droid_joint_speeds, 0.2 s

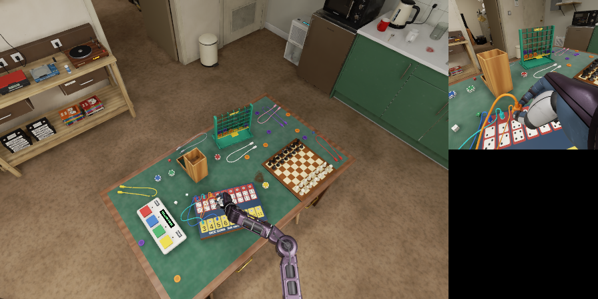R joints 97 22 -98 70 54 -48 114, 720 -28 209, 40 57 -72, 83 -56 2, 2, tips 12 29 104, 13 48 105, 6 38 52, -9 36 47, -18 35 42. Torso joints 539. Base. Camera 145 87 1472, 57 -16 -81, -26 -96 0

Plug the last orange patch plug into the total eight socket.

[-0.28, 0.29, -0.15, 0.43, -0.77, -0.22, 1.04, 1.00, 0.000, 0.000, 0.000, 0.000, 0.000, 0.000, 0.000, 0.000, 0.000, 0.000, 0.000, 0.000, 0.000, 0.000, 0.000, 0.006, 0.000, 0.000, 0.00]
